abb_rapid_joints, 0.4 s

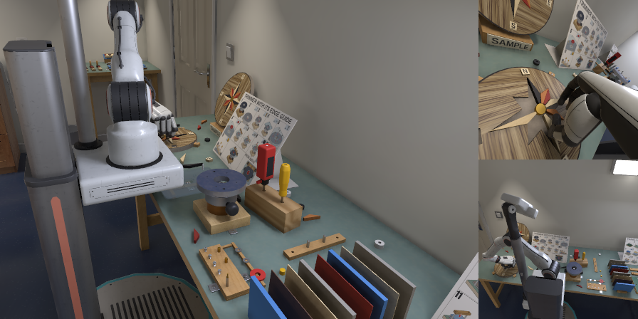R joints -79 45 93 -56 88 123, 275 466 851, 3 -6 -100, 61 -79 6, 13, tips 24 42 155, 24 90 157, 9 62 101, -14 57 91, -30 55 82. Torso joints 574. Base. Camera -112 -1015 1434, 43 80 -41, 89 -45 4
MoveAbsJ [-79.2,45.4,92.9,-55.9,88.1,122.6], vmax, fine, tool0;
g_MoveTo 12.9;
Set_thumb [24.0,42.0,154.9];
Set_index [24.5,90.2,157.2];
Set_middle [9.0,62.2,101.4];
Set_ring [-14.4,56.6,90.6];
Set_little [-30.4,55.3,82.4];
Set_torso [573.8];
Set_base [0.0,0.0,0.0];

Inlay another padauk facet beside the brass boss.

MoveAbsJ [-76.9,47.3,87.7,-60.1,87.7,115.9], vmax, fine, tool0;
g_MoveTo 12.5;
Set_thumb [24.1,42.3,155.0];
Set_index [24.7,89.7,157.0];
Set_middle [9.0,62.0,105.2];
Set_ring [-14.4,56.9,93.6];
Set_little [-29.6,55.5,84.7];
Set_base [-0.1,0.0,0.0];
